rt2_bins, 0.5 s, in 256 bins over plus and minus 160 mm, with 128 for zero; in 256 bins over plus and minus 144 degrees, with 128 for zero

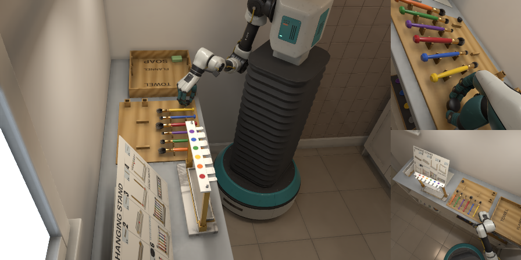R 413 -281 28, 0 1 -100, 98 -19 0, 21, tips 15 29 124, 23 64 126, 7 66 125, -10 40 62, -21 40 55. Base. Camera 1431 471 1016, -61 -41 -68, -60 79 6

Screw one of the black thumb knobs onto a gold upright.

0 141 132 181 128 128 131 239 128 129 127 128 127 127 127 127 127 128 129 126 127 129 126 128 128 128
